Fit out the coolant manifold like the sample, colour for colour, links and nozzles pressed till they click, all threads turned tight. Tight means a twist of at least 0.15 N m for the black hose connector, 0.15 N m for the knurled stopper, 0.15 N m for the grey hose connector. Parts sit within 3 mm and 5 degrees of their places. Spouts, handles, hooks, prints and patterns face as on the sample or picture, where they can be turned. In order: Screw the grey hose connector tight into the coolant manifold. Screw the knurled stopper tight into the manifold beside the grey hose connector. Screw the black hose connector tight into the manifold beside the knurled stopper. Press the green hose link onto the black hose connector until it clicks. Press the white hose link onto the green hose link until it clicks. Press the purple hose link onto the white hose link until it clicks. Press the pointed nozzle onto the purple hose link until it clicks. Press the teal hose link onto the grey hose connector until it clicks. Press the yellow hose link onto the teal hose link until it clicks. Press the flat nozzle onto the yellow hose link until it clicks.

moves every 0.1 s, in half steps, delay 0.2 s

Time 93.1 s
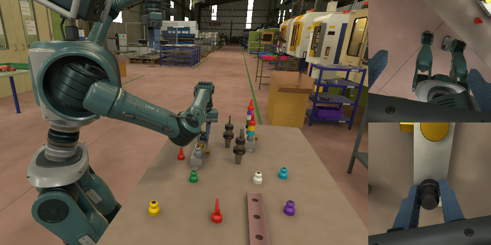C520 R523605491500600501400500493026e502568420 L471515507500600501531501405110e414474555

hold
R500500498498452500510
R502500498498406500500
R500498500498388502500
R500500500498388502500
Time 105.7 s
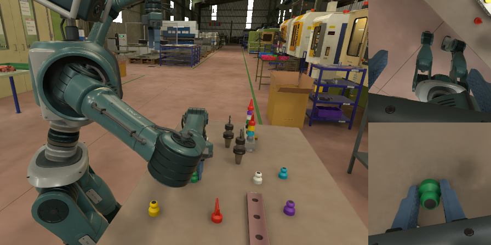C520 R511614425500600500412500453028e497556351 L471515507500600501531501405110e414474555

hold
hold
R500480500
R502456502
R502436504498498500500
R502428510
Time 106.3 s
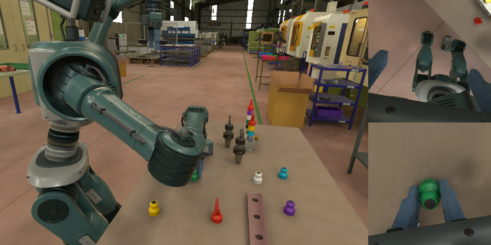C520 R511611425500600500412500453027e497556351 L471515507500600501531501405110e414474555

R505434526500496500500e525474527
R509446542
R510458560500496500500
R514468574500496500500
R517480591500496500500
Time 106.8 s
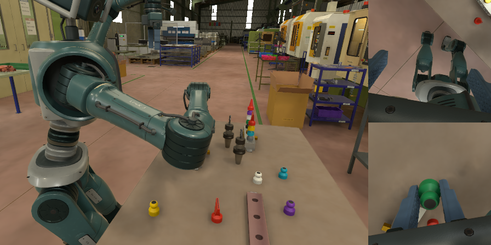C520 R513594432500600500413500451027e503550356 L471515507500600501531501405110e414474555

R519486601
R519488605500496498500
R519490605
R519490605502496498500
R519490605502496500500
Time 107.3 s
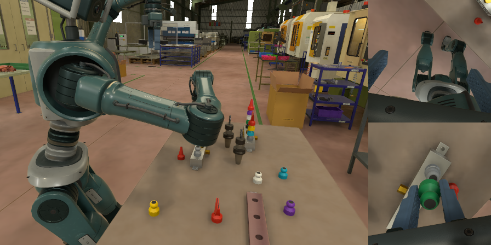C520 R517589458500600499415499447027e512549381 L471515507500600501531501405110e414474555

R519488605500496500500
R519488601500496498500
R516492578
R512494556502498498500
R507498528
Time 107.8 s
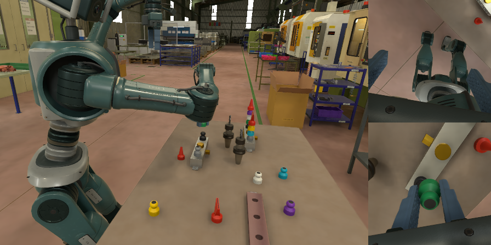C520 R522586485499600499417499444027e513545410 L471515507500600501531501405110e414474555

hold
hold
hold
R500510500
R500522500
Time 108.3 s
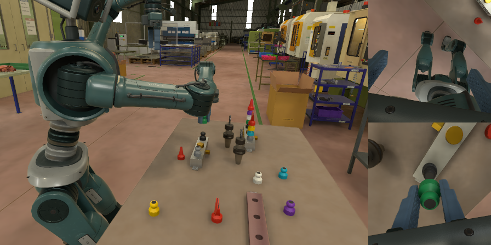C520 R523586491500600500417500444027e511544417 L471515507500600501531501405110e414474555

R500534500
R500538498
R500534498
R500530500
R500530500
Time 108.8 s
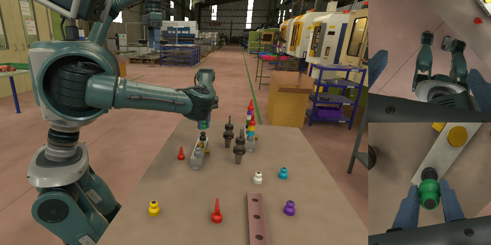C520 R523593491500600500417500444027e511547417 L471515507500600501531501405110e414474555

R498530500
R500532500
R500530500
R500530498
hold
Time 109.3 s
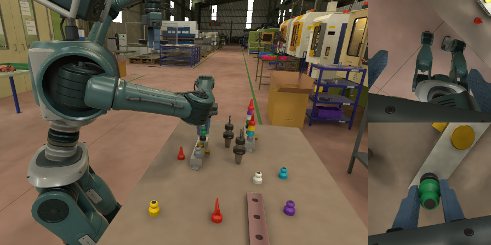C520 R523599491500600500417500444027e510550417 L470515507500600501531501405110e414474555

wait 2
R500516498
R500506498
R500502498
R500498498
hold
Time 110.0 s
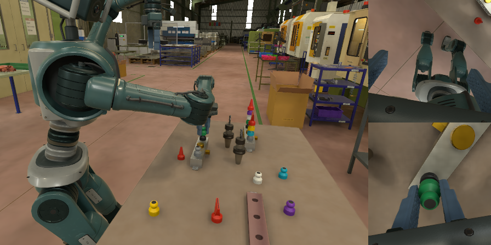C520 R523599491500600500417500444027e510550417 L471515507500600501531501405110e414474555

hold
R500484500
R500474500
R500482500
R500500500
R500516500
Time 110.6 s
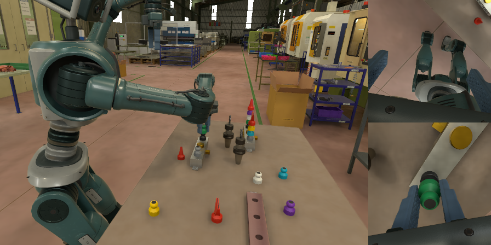C520 R523596491500600500417500444027e510549417 L471515507500600501531501405110e414474555

R500528500
R500534500
R500536500
R500536498
hold
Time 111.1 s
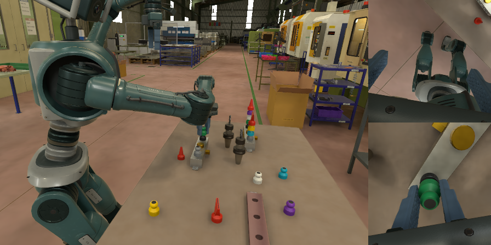C520 R523599491500600500417500444027e510550417 L471515507500600501531501405110e414474555

hold
hold
R500520498
R500506498
R502502498
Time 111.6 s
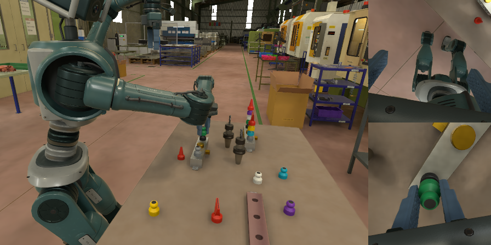C520 R523599491501600501417501444027e510550417 L470515507501600501531501405110e414474555

R502498498
hold
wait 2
R500504500
R500508500
R500508500
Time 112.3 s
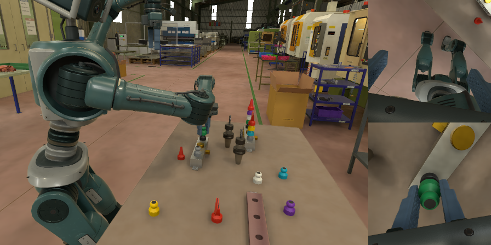C520 R523599491500600500417500444027e510550416 L471515507500600501531501405110e414474555

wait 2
R500504498
R500502498
R500498500
R500496500
hold
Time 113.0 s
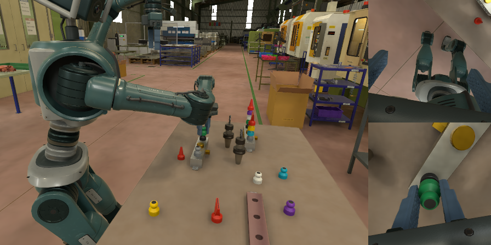C520 R523599491500600500417500444027e510550416 L471515507500600501531501405110e414474555

hold
hold
R500482500
R500466500
hold
R500496500
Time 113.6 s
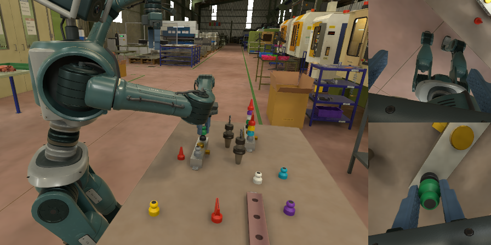C520 R523597491500600500417500444027e510549417 L471515507500600501531501405110e414474555

R500510500
R500516500
R500522500
R500528500
R500534500
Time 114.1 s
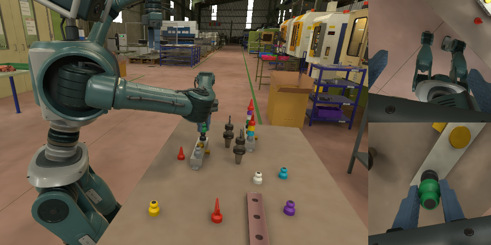C520 R523596491500600500417500444027e510548417 L471515507500600501531501405110e414474555

R500536500
R500536498
hold
hold
hold
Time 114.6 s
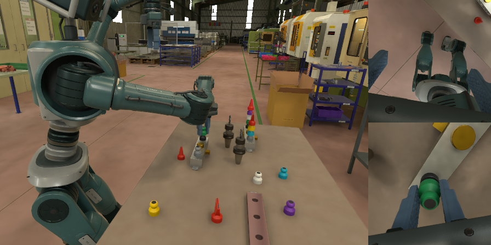C520 R523599491501600500417501444027e510550417 L470514507501600501531501405110e414474555

R500526498
R500516498
R500512498
R500506498
R500504498
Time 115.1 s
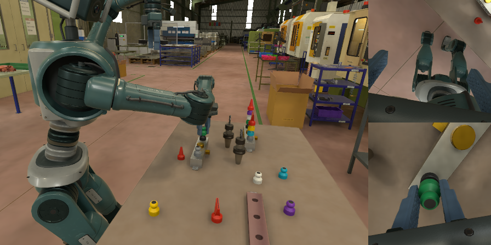C520 R523599491500600500417500444027e510550417 L471515507500600501531501405110e414474555

hold
R500502498
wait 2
R500492500
R500482500
R500474500
R500474500
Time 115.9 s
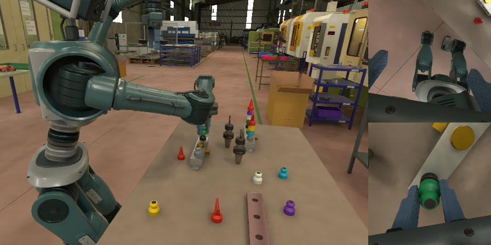C520 R523598491500600500417500444027e510550416 L471515507500600501531501405110e414474555

R502484500
hold
R500512500
R498522500
R500524500
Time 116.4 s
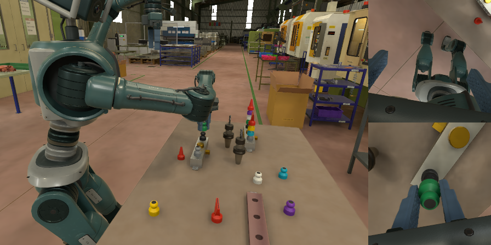C520 R523594490500600500417500444027e511547417 L471515507500600501531501405110e414474555

R500518500
R500512502
R500508500
R500504500
hold
